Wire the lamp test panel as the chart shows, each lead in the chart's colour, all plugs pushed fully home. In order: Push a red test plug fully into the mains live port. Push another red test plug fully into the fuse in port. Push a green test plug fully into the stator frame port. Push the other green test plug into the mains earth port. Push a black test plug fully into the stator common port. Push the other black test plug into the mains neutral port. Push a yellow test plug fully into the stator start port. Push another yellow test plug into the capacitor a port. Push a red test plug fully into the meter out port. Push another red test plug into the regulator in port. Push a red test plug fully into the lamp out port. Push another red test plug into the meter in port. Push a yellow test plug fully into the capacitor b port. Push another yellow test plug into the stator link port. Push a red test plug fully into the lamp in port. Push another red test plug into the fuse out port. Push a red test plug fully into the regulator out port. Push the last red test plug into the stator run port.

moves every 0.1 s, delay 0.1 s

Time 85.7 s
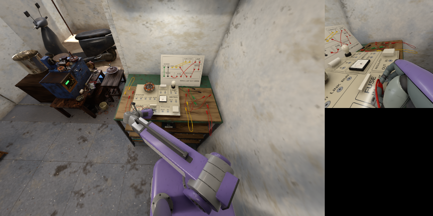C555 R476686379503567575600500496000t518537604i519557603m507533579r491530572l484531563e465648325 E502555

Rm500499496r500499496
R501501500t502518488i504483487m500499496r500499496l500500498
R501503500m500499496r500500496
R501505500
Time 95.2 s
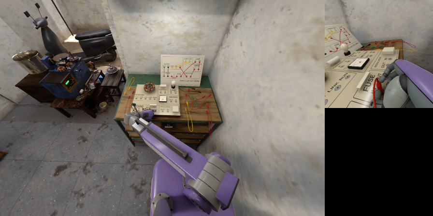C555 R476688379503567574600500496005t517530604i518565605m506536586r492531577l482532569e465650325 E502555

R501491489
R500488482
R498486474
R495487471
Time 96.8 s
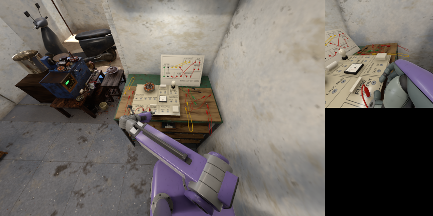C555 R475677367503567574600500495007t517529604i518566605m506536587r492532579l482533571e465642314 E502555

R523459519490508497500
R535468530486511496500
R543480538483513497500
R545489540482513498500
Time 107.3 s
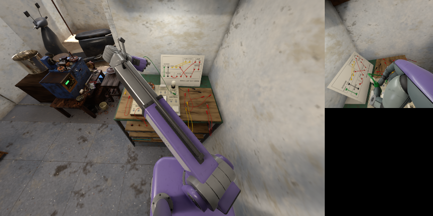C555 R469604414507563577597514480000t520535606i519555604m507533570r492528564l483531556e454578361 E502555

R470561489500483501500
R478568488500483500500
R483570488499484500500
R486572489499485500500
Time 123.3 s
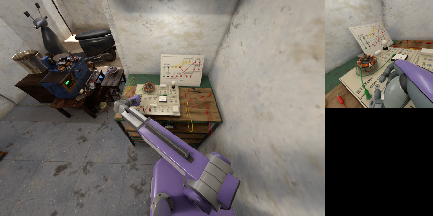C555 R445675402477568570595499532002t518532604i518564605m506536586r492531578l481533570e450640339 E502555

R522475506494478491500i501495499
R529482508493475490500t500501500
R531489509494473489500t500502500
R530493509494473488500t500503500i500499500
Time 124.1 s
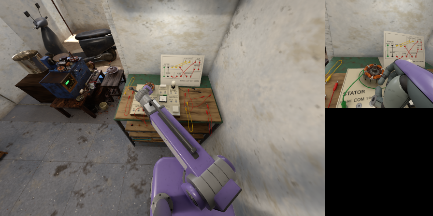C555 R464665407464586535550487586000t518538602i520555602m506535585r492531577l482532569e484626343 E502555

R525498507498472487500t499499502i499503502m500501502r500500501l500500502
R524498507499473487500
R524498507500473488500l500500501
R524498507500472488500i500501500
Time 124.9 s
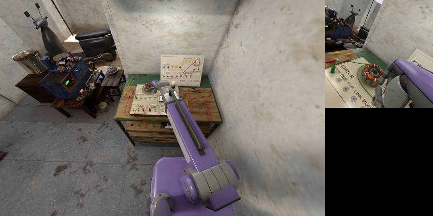C555 R483665412480597511471484594000t517537604i519558604m507536587r492531578l482532571e512621357 E502555

R523500507504471489500
R523500507504472490500
R524501507504472490500
R525503507505472490500
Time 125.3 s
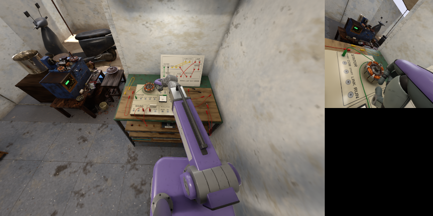C555 R493665415491599510435486575000t517537604i519558604m507536587r492531578l482532571e522619366 E502555

R525505507506472490500
R525507507506472491500
R523512507506472492500
R521518506506472492500
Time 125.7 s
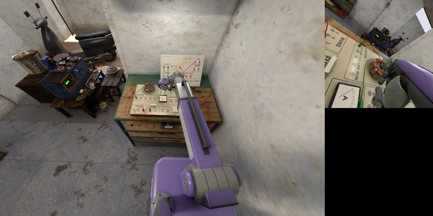C555 R503668418499599516410492543000t517537604i519558604m507536587r492531578l482532571e532620375 E502555

R517524504506474493500
R512527503506477494500
R507524501504484496500
R503519500502491497500
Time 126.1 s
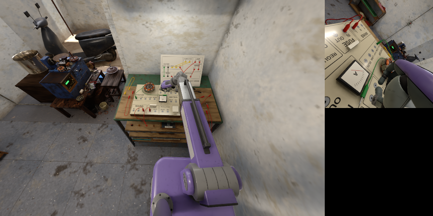C555 R508677420501597524401498512000t517537604i519558604m507536587r492531578l482532571e538626384 E502555

R501510499
R500503499
R500499499500500500500
hold
R501499499
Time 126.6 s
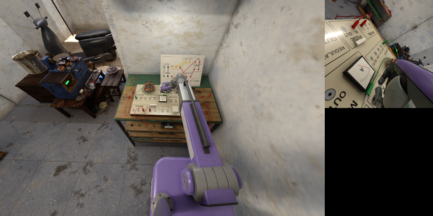C555 R509682421501597526400500504000t517537604i519558604m507536587r492531578l482532571e538630385 E502555

R501503499
R502509499
R502513499
R501513499
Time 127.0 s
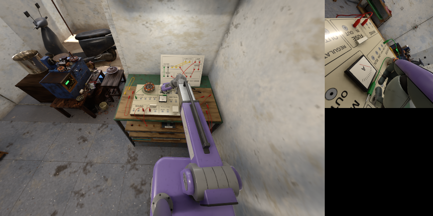C555 R509685421501597525400500504000t517537604i519558604m507536587r492531578l482532571e538632385 E502555

R501510499
R501507499
R501505500
R501504501
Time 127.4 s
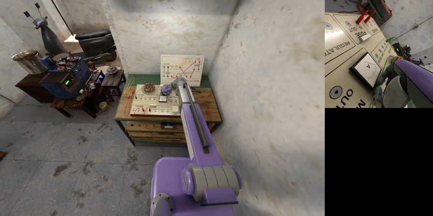C555 R509689421501597525400500504000t517537604i519558604m507536587r492531578l482532571e538636385 E502555

R501503502
R501504502
R500505503t501500501
R500506504
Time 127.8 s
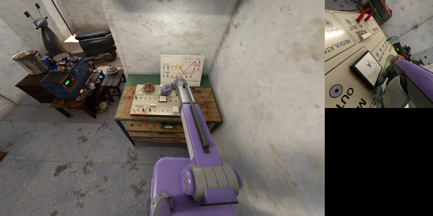C555 R509690422501597526400500504000t517539603i519557603m507536587r492531578l482532571e538637387 E502555

R501506506
R501506510
R501506514t501498503i499502503
R501506515
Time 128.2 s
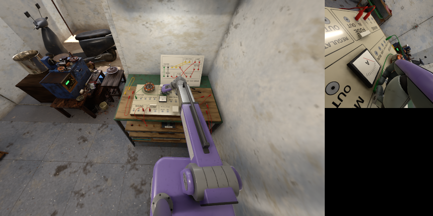C555 R509690425501597526400500504000t517540601i520556601m507536587r492531578l482532571e538637389 E502555

R502506515t501497504
R502507516t501497504i499505505
R502507514t501496504
R501502511t500499501i500502501
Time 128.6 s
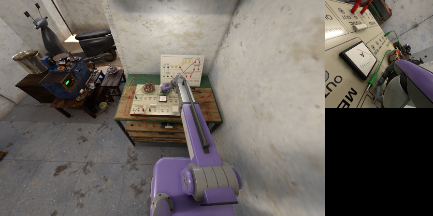C555 R509692430501597525400500504000t518537605i519558605m507536587r492531578l482532571e538638394 E502555

R501498505t499500500i499500500
R501496500
R501489496t499497499i499503500
R501481495t500494499i499506500
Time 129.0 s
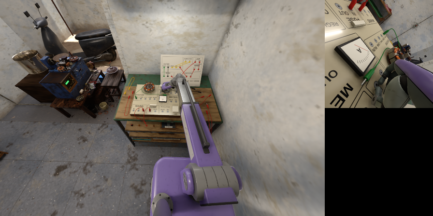C555 R509691432501597525400500504000t518537605i519559604m507536587r492531578l482532571e538638397 E502555

R501474496t500493501i499507501
R500470496t500495501
R500475497t500497499i500502500
R500486498t500499499
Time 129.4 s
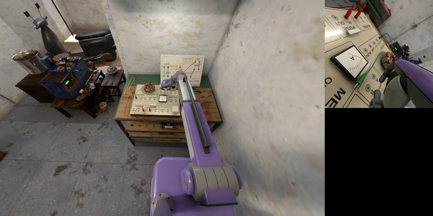C555 R509681430501597526400500504006t517530605i518566605m507536587r492531578l482532571e538630395 E502555

R501495499
hold
hold
R507503490t500503500i500497500
R513507481t500502499i500498499
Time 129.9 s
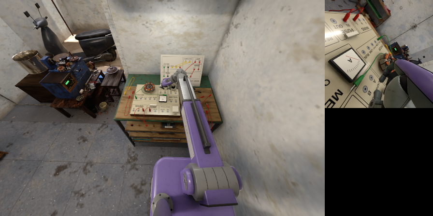C555 R509679430501597525400500504006t518530604i518566605m507536587r492531578l482532571e538628395 E502555

R517509475t501506498i501494498m500499497r500499497l501500498
R516510476t500502500i500498500m499500500r499500500l501500500
R513513479t500503501i501496500m500500501
R509516484i500497500r500501501
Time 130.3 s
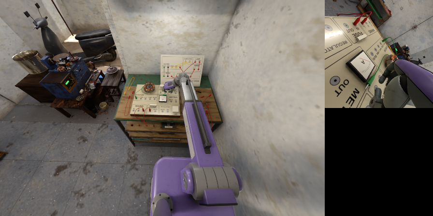C555 R515682422501597526400500504000t518534603i519561604m506536585r491531577l482532569e543631386 E502555

R506516490t500503500l500501501
R503515495t500503500
R501512498t500503498i501496498m500500499r500499498l501500500
R500508499t500499500i500499500m499500500r500500499
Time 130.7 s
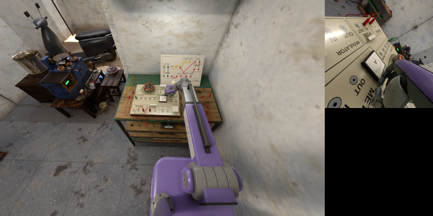C555 R517688418501597526400500504000t518536604i519558604m507536587r491532578l482532570e545636382 E502555

R501504500t500499500i500499500
R501502501t500500501i499503502l500501501
R500502504
R499501508i499504503
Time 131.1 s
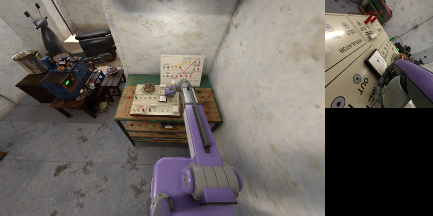C555 R517691418501597526400500504000t518537604i520555602m506536587r492532578l482532570e545638383 E502555

R497501512i499505503
R496501513
R495502514i499506504
R495501515
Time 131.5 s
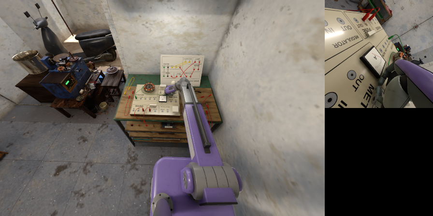C555 R516691422501597525400500504000t518538604i519557603m506536587r491532578l482533570e544638387 E502555

R495499516i500501501
R495499517i499501501
R495499518m501500500
R495499517
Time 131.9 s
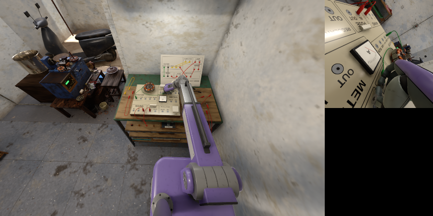C555 R514692427501597525400500504000t518538604i519558604m506536587r491532578l482533570e542639393 E502555

R496499516
R497499513
R500497506
R502494498t500498500i500502501
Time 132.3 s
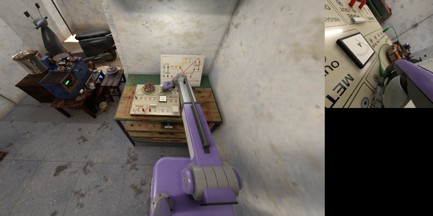C555 R512692434501597525400500504000t518538604i519559604m507536587r491532578l482533570e541639400 E502555

R503486494t500494501i499505500
R500477494t500492500i499507500
R493471496i499505500
R487470497
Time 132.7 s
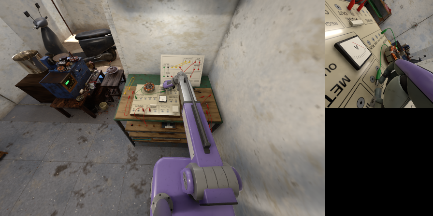C555 R512687434501597526400500504002t518533604i518563605m507536587r491532578l482533570e541634398 E502555

R490480498
hold
R500499499
hold
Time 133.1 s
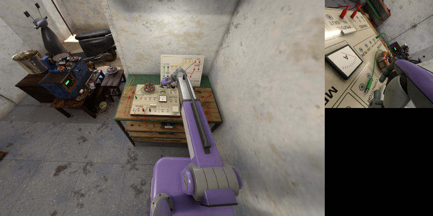C555 R509679433501597526400500504006t518530604i518566605m507536587r491532578l482533570e538628398 E502555

hold
R501491499
R500485499501502501500
R499485500504510501500
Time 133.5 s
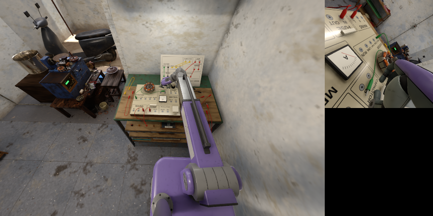C555 R509678433501597525400500504006t518530604i518566605m507536587r491532578l482533570e538627398 E502555

R497491500507518501500
R496497500509525501500
R495501501510528500500
R495503501510530498500
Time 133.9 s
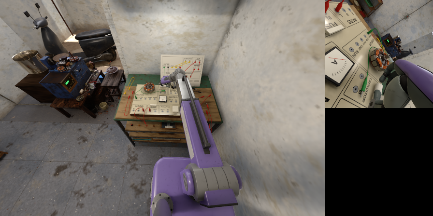C555 R508675434506595532403498526006t518530604i518566605m507536587r491532578l482533570e534625389 E502555

R495503501510530497500
R495502500510530495500
R495501500510530494500
R495501500510530493500
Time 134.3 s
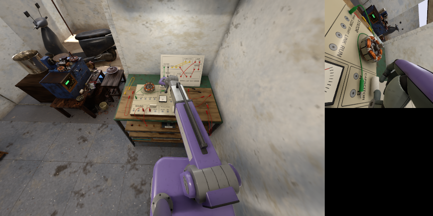C555 R506676435521590537418496558006t518530604i518566605m507536587r491532578l482533570e523628377 E502555

R495503500509530492500
R495504500507530490500
R497505501505529489500
R499505501504527489500
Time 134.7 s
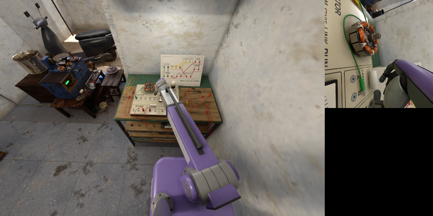C555 R505678435548582531452495588006t518530604i518566605m507536587r491532578l482533570e505633373 E502555

R500506500503524491500
R500507499502518493500
R500507499501511495500
R501504499
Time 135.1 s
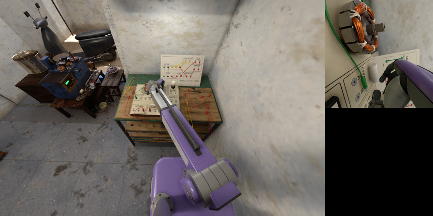C555 R505680435564575516482495598006t518530604i518566605m507536587r491532578l482533570e491638377 E502555

R501501499
hold
hold
hold
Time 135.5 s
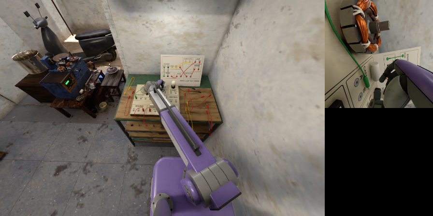C555 R505681435567573513486495599006t518530604i518566605m507536587r491532578l482533570e489639378 E502555

R501499501500497500500
R501499502500493500500
R501499503500489500500
R501499504500487500500
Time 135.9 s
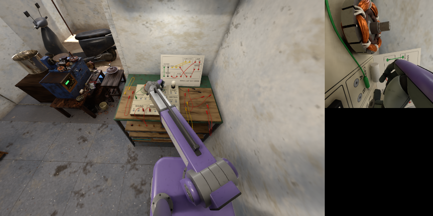C555 R505681436566573516482495598006t518530604i518566605m507536587r491532578l482533570e490639378 E502555

R502499504500488501500
R502499503501490501500
hold
R501499500500498500500
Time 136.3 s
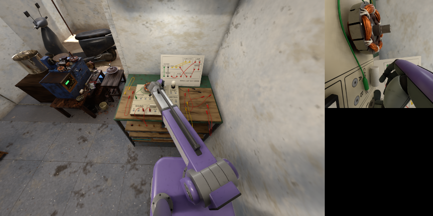C555 R505681438563573527466495594006t518530604i518566605m507536587r491532578l482533570e495639376 E502555

hold
hold
hold
R501505501500497500500
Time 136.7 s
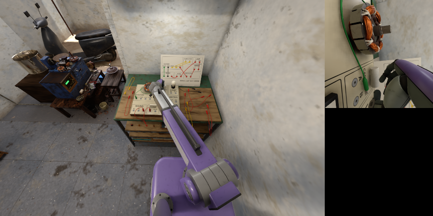C555 R505681438562573528464495593006t518530604i518566605m507536587r491532578l482533570e496639376 E502555

R501512503500495500500
R502517502500495500500
R501516501501495501500
R501514500
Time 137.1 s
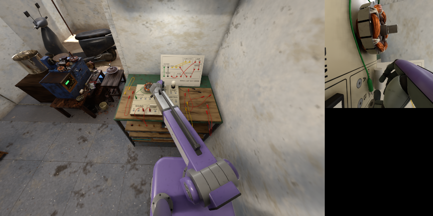C555 R505685439561573530460495592006t518530604i518566605m507536587r491532578l482533570e498643376 E502555

R501511499500499500500
R501507499
R500506499
hold
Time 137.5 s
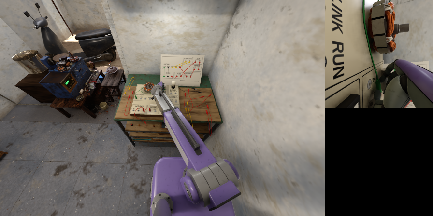C555 R505691439560573533457495590006t518530604i518566605m507536587r491532578l482533570e498647376 E502555

hold
Rt501501501i500498500
Rt502504501i501495500
hold
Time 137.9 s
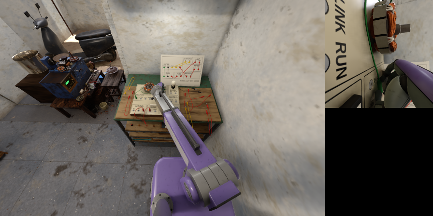C555 R505691439560573533457495590006t516530603i518566605m507536587r491532578l482533570e498648376 E502555

Ri501495499
Rt501504500i501494498
hold
hold
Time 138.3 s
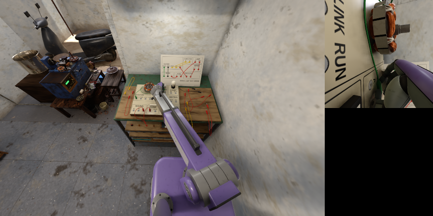C555 R505691440560573533457495590002t516533604i518563605m507536587r491532578l482533570e498648376 E502555

Rt502503500i501495499
hold
Rt502503500
Ri501494498
Rt501503500
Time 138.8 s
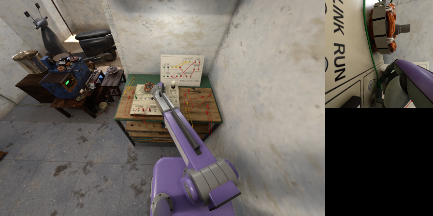C555 R505691440560573533457494590000t516535604i518563606m507536587r491532578l482533570e498648376 E502555

hold
Rt501503500
Rt501498499
Rt502501498i501496497r500499499
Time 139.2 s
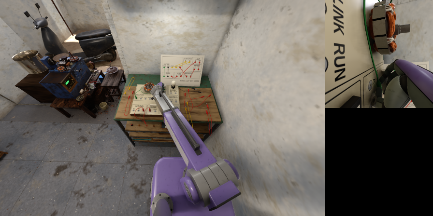C555 R505691440560573533457494590000t516537605i518562605m507536587r491532578l482533570e498648376 E502555

Rt502508494i502489493m500499497r500499496l501499497
Rt503516491i504483489m500498496
Rt503516491i504483489m500498496r500499496l502499496
Rt503517491i503485491m500498496r500499496l502500496
